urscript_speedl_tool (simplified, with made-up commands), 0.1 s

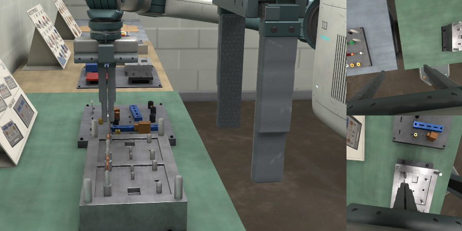R -136 318 1030, 0 100 0, 99 0 11, 2. L 70 158 445, 0 100 0, -12 0 99, 128. Base. Camera 435, 0 29 96, 100 -1 0

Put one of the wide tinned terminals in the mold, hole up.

right: speedl(in_tool([0.000, 0.002, 0.021, 0.00, 0.00, 0.00]), a=5)
right: rq_move(255)
left: speedl(in_tool([0.000, 0.000, 0.000, 0.00, 0.00, 0.00]), a=5)
left: rq_move(0)
set_base([0.000, 0.000, 0.00])
